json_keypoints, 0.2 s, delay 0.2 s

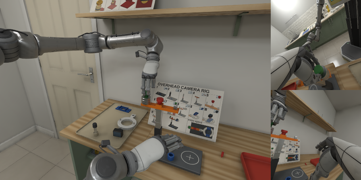R 709 78 224, 46 59 -66, 75 14 64, 104, tips 9 -10 133, 25 112 135, 6 113 135, -11 113 131. L 659 336 333, 1 -1 -100, 17 99 -1, 23, tips 15 -29 134, 27 -71 135, 5 -65 134, -11 -46 60. Base. Camera 640 -343 624, -5 92 -38, 100 5 -1
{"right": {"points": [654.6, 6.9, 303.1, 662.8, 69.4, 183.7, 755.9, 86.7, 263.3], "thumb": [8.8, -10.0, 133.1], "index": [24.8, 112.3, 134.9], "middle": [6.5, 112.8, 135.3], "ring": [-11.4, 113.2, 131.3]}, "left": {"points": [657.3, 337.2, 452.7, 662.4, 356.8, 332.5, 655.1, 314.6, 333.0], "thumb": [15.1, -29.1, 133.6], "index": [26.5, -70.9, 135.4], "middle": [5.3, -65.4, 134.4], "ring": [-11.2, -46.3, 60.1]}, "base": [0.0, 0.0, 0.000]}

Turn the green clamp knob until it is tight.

{"right": {"points": [654.5, 6.4, 303.2, 662.7, 69.0, 183.9, 755.8, 86.3, 263.5], "thumb": [8.8, -9.9, 133.1], "index": [24.9, 112.2, 134.9], "middle": [6.5, 112.7, 135.4], "ring": [-11.4, 113.0, 131.4]}, "left": {"points": [657.6, 337.6, 453.1, 663.3, 347.4, 332.9, 651.3, 325.0, 333.2], "thumb": [15.1, -55.0, 125.5], "index": [23.7, -53.0, 129.4], "middle": [6.3, -57.0, 131.0], "ring": [-11.2, -46.8, 60.3]}, "base": [0.0, 0.1, 0.000]}
